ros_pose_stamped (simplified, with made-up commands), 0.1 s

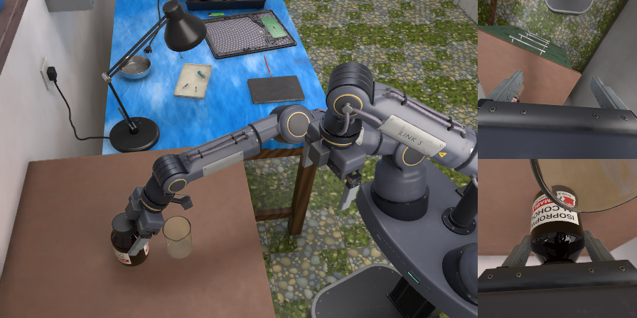R 799 -329 82, 56 -5 -83, 9 100 0, 82. L 438 -85 360, 0 0 -100, 0 100 0, 110. Camera 846 293 999, -33 -59 -74, -88 47 2
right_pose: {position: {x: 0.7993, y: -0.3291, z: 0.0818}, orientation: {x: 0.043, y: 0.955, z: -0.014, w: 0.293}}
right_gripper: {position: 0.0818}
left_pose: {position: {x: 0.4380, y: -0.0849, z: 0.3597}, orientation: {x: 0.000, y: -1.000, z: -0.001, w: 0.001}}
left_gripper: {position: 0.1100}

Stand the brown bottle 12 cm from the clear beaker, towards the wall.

right_pose: {position: {x: 0.7991, y: -0.3288, z: 0.0811}, orientation: {x: 0.043, y: 0.955, z: -0.014, w: 0.293}}
right_gripper: {position: 0.0718}
left_pose: {position: {x: 0.4383, y: -0.0848, z: 0.3596}, orientation: {x: 0.000, y: -1.000, z: -0.001, w: 0.001}}
